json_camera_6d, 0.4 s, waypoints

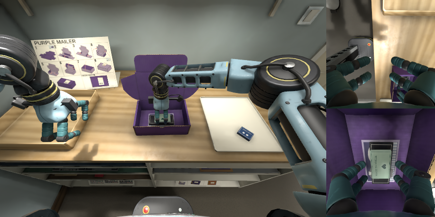R -9 33 575, 0 66 75, 3 75 -66, 62, tips 19 -39 131, 19 39 131, -19 39 131, -19 -39 131. L -269 61 370, 0 66 75, 0 -75 66, 36, tips 19 26 111, 19 -26 111, -19 -26 111, -19 26 111. Base. Head 0 49. Camera 511, 0 -66 -75
{"right": {"position": [-0.009, 0.033, 0.575], "rotation": [0.999, -0.025, 0.025, 0.035, 0.754, -0.656], "gripper": 0.062, "thumb": [0.019, -0.039, 0.131], "index": [0.019, 0.039, 0.131], "middle": [-0.019, 0.039, 0.131], "ring": [-0.019, -0.039, 0.131]}, "left": {"position": [-0.269, 0.061, 0.370], "rotation": [-1.000, -0.002, 0.005, 0.004, -0.750, 0.661], "gripper": 0.036, "thumb": [0.019, 0.026, 0.111], "index": [0.019, -0.026, 0.111], "middle": [-0.019, -0.026, 0.111], "ring": [-0.019, 0.026, 0.111]}, "base": [0.000, 0.000, 0.000], "head": [0.000, 0.849]}

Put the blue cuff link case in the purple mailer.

{"right": {"position": [0.050, 0.010, 0.502], "rotation": [0.988, -0.113, 0.102, 0.152, 0.747, -0.647], "gripper": 0.074, "thumb": [0.019, -0.045, 0.131], "index": [0.019, 0.045, 0.131], "middle": [-0.019, 0.045, 0.131], "ring": [-0.019, -0.045, 0.131]}, "left": {"position": [-0.269, 0.061, 0.370], "rotation": [-1.000, 0.006, -0.001, -0.005, -0.751, 0.660], "gripper": 0.037, "thumb": [0.019, 0.027, 0.111], "index": [0.019, -0.027, 0.111], "middle": [-0.019, -0.027, 0.111], "ring": [-0.019, 0.026, 0.110]}, "base": [0.000, 0.000, 0.000], "head": [-0.002, 0.847]}
